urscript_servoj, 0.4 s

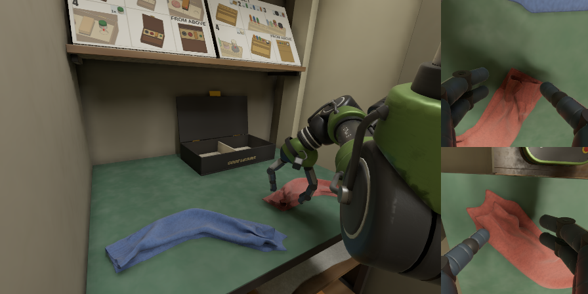R joints 10 -19 120 -34 -86 -109, 349 -322 67, 4 7 -100, -14 99 7, 58, tips 0 -38 146, 12 37 147, -12 37 147. L joints -49 3 97 -45 -92 -102, 417 -31 68, 8 5 -100, 83 55 9, 60, tips 0 39 145, 12 -38 146, -12 -38 147. Torso joints 694. Base. Camera 76 388 355, 82 -48 -31, -49 -87 4
servoj([0.1817, -0.3387, 2.0918, -0.5849, -1.5022, -1.9052]) # right
rq_move(138) # right
set_thumb([0.000, -0.038, 0.146]) # right
set_index([0.012, 0.037, 0.147]) # right
set_middle([-0.012, 0.037, 0.147]) # right
servoj([-0.8594, 0.0459, 1.6958, -0.7848, -1.6048, -1.7763]) # left
rq_move(135) # left
set_thumb([0.000, 0.039, 0.145]) # left
set_index([0.012, -0.038, 0.146]) # left
set_middle([-0.012, -0.038, 0.147]) # left
set_torso([0.694])
set_base([0.000, 0.000, 0.0000])

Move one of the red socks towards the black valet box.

servoj([0.2818, -0.2415, 2.0280, -0.5641, -1.8017, -1.5673]) # right
rq_move(117) # right
set_thumb([0.000, -0.044, 0.146]) # right
set_index([0.012, 0.042, 0.147]) # right
set_middle([-0.012, 0.042, 0.147]) # right
servoj([-0.8544, -0.1273, 1.8664, -0.8581, -1.7001, -1.6857]) # left
rq_move(111) # left
set_thumb([0.000, 0.045, 0.145]) # left
set_index([0.012, -0.044, 0.146]) # left
set_middle([-0.012, -0.044, 0.147]) # left
set_base([0.000, 0.000, 0.0002])
